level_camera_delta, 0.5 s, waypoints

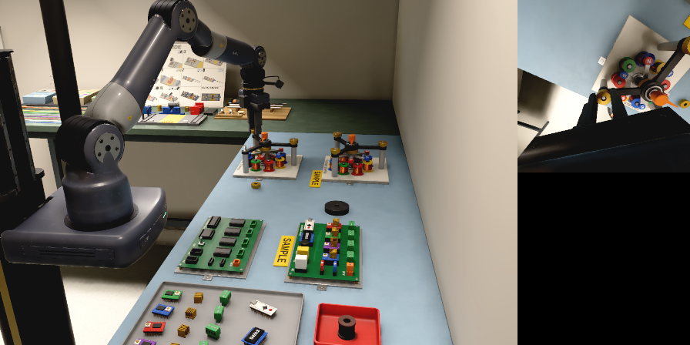R -25 444 1492, 1 100 0, 55 0 -84, 25. Base. Camera 540, -1 37 93, 100 3 0

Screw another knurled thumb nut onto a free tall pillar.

R499501500501635500475 B500500500
